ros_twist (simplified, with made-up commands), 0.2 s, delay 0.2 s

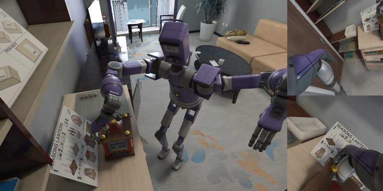R 649 -90 209, -4 1 -100, 92 -39 -4, 28, tips 13 24 124, 24 67 125, 5 67 125, -10 42 56. L 300 500 368, 0 0 -100, -100 0 0, 96, tips 15 12 123, 21 -106 124, 4 -106 125, -13 -107 122. Base. Camera 860 422 893, -57 -53 -63, -66 75 -4

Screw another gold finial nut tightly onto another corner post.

right_twist: {linear: {x: -0.005, y: 0.003, z: 0.001}, angular: {x: 0.00, y: 0.00, z: 1.94}}
right_gripper: {position: 0.030}
right_thumb: {thumb_x: 0.002, thumb_y: 0.005, thumb_z: -0.001}
right_index: {index_x: 0.000, index_y: 0.000, index_z: 0.000}
right_middle: {middle_x: 0.001, middle_y: 0.006, middle_z: 0.000}
right_ring: {ring_x: 0.000, ring_y: -0.005, ring_z: 0.020}
left_twist: {linear: {x: 0.000, y: 0.000, z: 0.000}, angular: {x: 0.00, y: 0.00, z: 0.00}}
left_gripper: {position: 0.096}
left_thumb: {thumb_x: 0.000, thumb_y: 0.000, thumb_z: 0.000}
left_index: {index_x: 0.000, index_y: 0.000, index_z: 0.000}
left_middle: {middle_x: 0.000, middle_y: 0.000, middle_z: 0.000}
left_ring: {ring_x: 0.000, ring_y: 0.000, ring_z: 0.000}
cmd_vel: {linear: {x: 0.000, y: 0.000}, angular: {z: 0.00}}
